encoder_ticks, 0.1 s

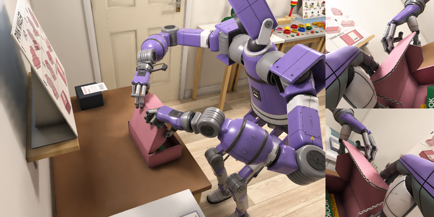R joints 109 60 -80 110 101 -24 -19, 557 -82 961, 28 43 -86, 47 72 52, 65, tips 14 6 125, 24 87 125, 6 86 126, -10 40 66. L joints 85 53 -49 113 80 -39 -8, 553 70 960, 30 -42 -86, -49 70 -52, 65, tips 15 -7 124, 23 -87 125, 7 -87 125, -10 -41 66. Torso joints 347. Base. Camera 830 690 1538, -35 -73 -59, -91 41 2
3288,2733,1135,3303,3194,1778,1836,65,14,6,125,24,87,125,6,86,126,-10,40,66,3009,2652,1490,3336,2963,1607,1961,65,15,-7,124,23,-87,125,7,-87,125,-10,-41,66,347,0,0,2048

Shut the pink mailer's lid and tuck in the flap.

3140,2728,1263,3263,3446,1727,1497,64,15,7,125,24,87,125,6,86,126,-10,40,65,2939,2654,1524,3298,3183,1632,1687,64,16,-7,124,23,-86,125,7,-86,125,-10,-41,65,347,0,0,2048
